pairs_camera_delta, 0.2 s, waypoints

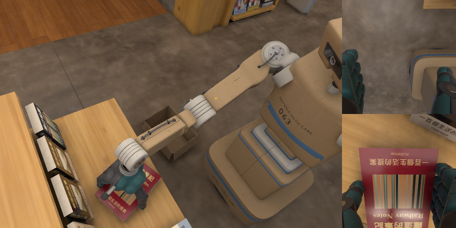R -171 281 899, -21 62 76, -79 -57 24, 144, tips 0 -86 181, 43 84 184, 14 84 184, -14 84 184, -43 84 184. L 419 496 772, -3 52 85, -52 -74 43, 156, tips 0 97 180, 43 -93 183, 14 -93 183, -14 -93 183, -43 -93 183. Camera 1473, 12 -56 -82

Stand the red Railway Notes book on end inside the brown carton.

R: position x=-7 y=-21 z=-17 rotation rx=-2.5 ry=-2.4 rz=+5.7 grip=-15 thumb thumb_x=+0 thumb_y=+22 thumb_z=+5 index index_x=+0 index_y=-9 index_z=+2 middle middle_x=+0 middle_y=-9 middle_z=+2 ring ring_x=+0 ring_y=-9 ring_z=+2 little little_x=+0 little_y=-10 little_z=+2 | L: position x=+0 y=-1 z=+0 rotation rx=+0.0 ry=-0.1 rz=+0.0 index index_x=+0 index_y=+0 index_z=+0 middle middle_x=+0 middle_y=+0 middle_z=+0 ring ring_x=+0 ring_y=+0 ring_z=+0 little little_x=+0 little_y=+0 little_z=+0
